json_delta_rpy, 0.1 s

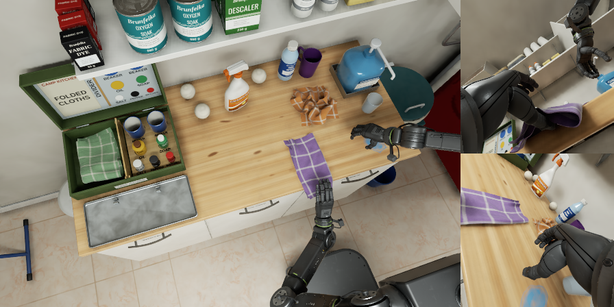R 576 -85 984, 7 5 -100, 83 56 8, 52, tips 13 7 105, 17 72 105, 3 72 105, -11 73 102, -23 74 92. L 470 102 940, 98 -18 -4, -4 1 -100, 71, tips 13 3 105, 18 -81 105, 3 -81 105, -10 -81 102, -23 -80 90. Base. Camera 270 540 2077, 35 -12 -93, -30 -95 1

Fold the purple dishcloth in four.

{"right": {"grip": 0.66}, "left": {"position": {"x": 0.1, "y": 0.3, "z": -0.9}, "grip": 0.77, "thumb": {"thumb_x": 0.0, "thumb_y": -2.0, "thumb_z": 0.0}, "index": {"index_x": 0.0, "index_y": 3.1, "index_z": 0.0}, "middle": {"middle_x": 0.0, "middle_y": 2.6, "middle_z": 0.0}, "ring": {"ring_x": 0.0, "ring_y": 2.1, "ring_z": 0.0}, "little": {"little_x": 0.2, "little_y": 3.4, "little_z": 1.4}}}
